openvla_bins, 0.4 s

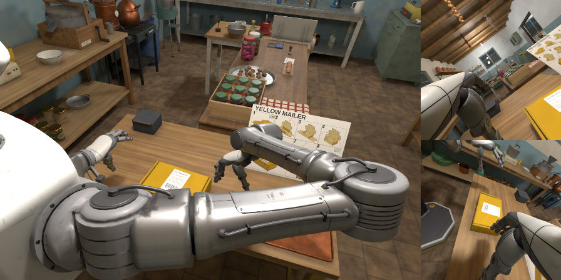R 71 150 889, 5 89 46, -75 -27 61, 104, tips 9 -10 133, 25 112 135, 7 113 135, -12 114 131. L -323 48 961, 17 29 94, -32 92 -23, 104, tips 9 10 133, 25 -112 135, 7 -112 135, -11 -113 132. Base. Camera 885, 5 -78 -63

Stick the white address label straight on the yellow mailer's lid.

done
